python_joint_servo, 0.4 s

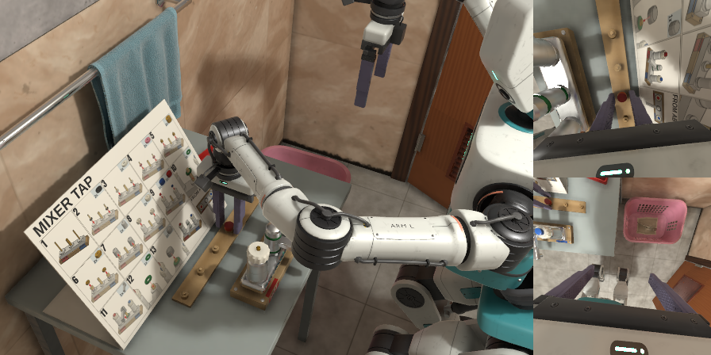R joints 128 25 -91 92 125 -103 71, 389 -86 269, 0 0 -100, 0 -100 0, 128. L joints 96 36 -97 72 96 -88 -52, 568 250 32, 0 0 -100, 100 4 0, 34. Torso joints 197. Camera 167 950 942, 30 -66 -69, -89 -45 4
right.servo_j([2.226, 0.437, -1.581, 1.606, 2.185, -1.803, 1.239])
right.gripper.move(0.128)
left.servo_j([1.676, 0.628, -1.691, 1.251, 1.668, -1.541, -0.913])
left.gripper.move(0.034)
torso.move(0.197)

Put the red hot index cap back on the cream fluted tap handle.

left.gripper.move(0.000)
